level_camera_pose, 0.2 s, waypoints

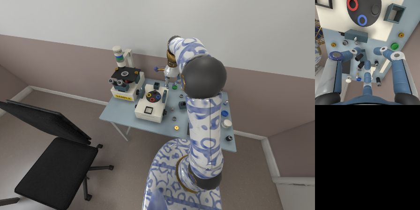R 81 496 503, -1 100 0, 53 0 85, 36, tips 0 -26 147, 22 13 146, -22 13 147. Base. Camera 716, 0 83 56, 100 0 0
R520624376499600500553500585036t500500500i500500500m500500500 B500500500

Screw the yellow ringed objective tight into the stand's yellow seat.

R533628372499600500565500576040t500499500i502501500m498501500
